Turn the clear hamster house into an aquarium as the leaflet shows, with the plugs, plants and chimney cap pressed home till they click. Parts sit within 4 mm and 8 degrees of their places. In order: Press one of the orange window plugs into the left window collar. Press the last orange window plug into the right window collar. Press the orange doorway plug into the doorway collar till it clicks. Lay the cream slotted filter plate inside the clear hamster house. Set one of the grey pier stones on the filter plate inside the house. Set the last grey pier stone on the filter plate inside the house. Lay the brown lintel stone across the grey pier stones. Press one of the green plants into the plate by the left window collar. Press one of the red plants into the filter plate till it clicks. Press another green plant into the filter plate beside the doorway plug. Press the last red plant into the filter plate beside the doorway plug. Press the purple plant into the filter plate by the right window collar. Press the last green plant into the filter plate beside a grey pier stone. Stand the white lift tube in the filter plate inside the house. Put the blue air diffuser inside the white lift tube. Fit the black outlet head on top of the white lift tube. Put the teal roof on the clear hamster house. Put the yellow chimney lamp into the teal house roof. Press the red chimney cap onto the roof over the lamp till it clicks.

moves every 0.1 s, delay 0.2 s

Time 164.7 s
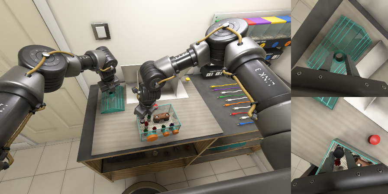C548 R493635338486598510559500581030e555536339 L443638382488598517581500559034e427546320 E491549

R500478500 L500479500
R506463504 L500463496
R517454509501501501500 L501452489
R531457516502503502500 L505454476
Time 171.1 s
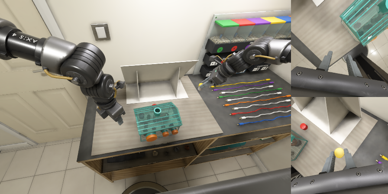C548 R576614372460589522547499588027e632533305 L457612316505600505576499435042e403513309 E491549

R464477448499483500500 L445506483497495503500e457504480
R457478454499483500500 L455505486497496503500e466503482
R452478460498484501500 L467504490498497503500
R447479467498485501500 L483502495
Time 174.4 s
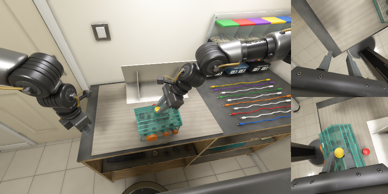C548 R512612333450587493486500599032e604529327 L434615309500600500580500440042e382515300 E491549

hold
hold
hold
R500492500
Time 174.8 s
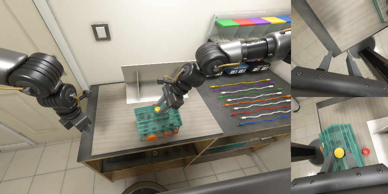C548 R512612333451587493486500599033e604529328 L434615309500600500580500440042e382515300 E491549

R500478500
R500467508502494498500e495472495
R500465520506483493500
R499478534510472489500
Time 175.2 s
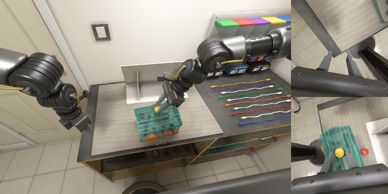C548 R512603335452588492480498598033e603524326 L434615309500600500580500440042e382515300 E491549

R498500545511463486500
R499524549510459486500
R500540546508461487500
R501550539506466489500
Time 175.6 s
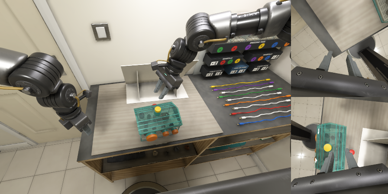C548 R512603350471595487441493580033e584514331 L434615309500600500580500440042e383515300 E491549

R501556532504471491500
R501559523502479493500
R501562514502487496500
R501557507501494498500
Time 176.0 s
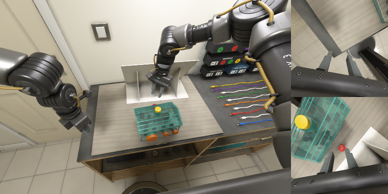C548 R512626364491598484412500548033e561523337 L434615309500600500580500440042e383515300 E491549

R501544502
R501528500
R500513499
hold
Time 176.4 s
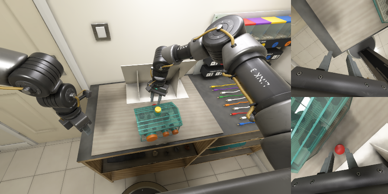C548 R512641365492598484411500545033e555536339 L434615309500600500580500440042e382515299 E491549

hold
hold
R501503500500500500519
R500506499
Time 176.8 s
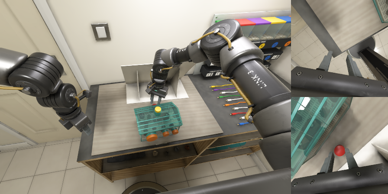C548 R512642365492598484411500545033e555537339 L434615309500600500580500440042e382515300 E491549

R500511499
R500515499
R501517500
R501516500
